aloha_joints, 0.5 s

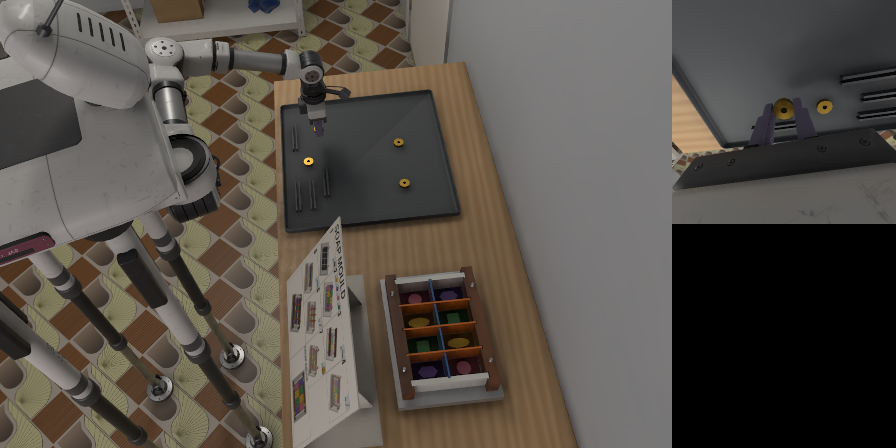R joints -89 100 108 104 84 70 2, 620 321 77, 1 0 -100, -24 -97 -1, 26. Torso joints 684. Base. Camera 297 -845 1336, 16 55 -82, 93 -37 -7
[-1.557, 1.753, 1.887, 1.814, 1.468, 1.218, 0.031, 0.24, 0.684, 0.000, 0.000, 0.000]

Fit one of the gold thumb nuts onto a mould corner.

[-1.448, 1.815, 1.816, 2.007, 1.454, 1.246, -0.339, 0.17, 0.683, 0.000, 0.000, 0.000]
